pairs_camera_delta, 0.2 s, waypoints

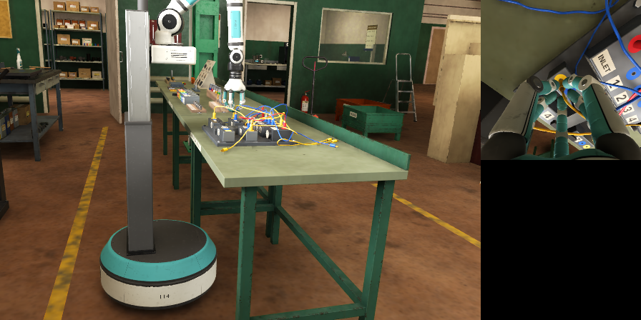R -31 -252 2015, -4 96 26, 24 26 -93, 20, tips 0 -18 147, 19 -8 147, 12 15 148, -8 15 147, -15 -4 146. Base. Camera 1259, 4 -96 -26

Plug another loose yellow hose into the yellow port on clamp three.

position x=+0 y=-1 z=+0 grip=+1 thumb thumb_x=+0 thumb_y=-1 thumb_z=+0 index index_x=-2 index_y=+2 index_z=-1 middle middle_x=-1 middle_y=+1 middle_z=-1 ring ring_x=-3 ring_y=+0 ring_z=+0 little little_x=-2 little_y=-1 little_z=+1 | base forward=+0 left=+0 turn_left=+0.0
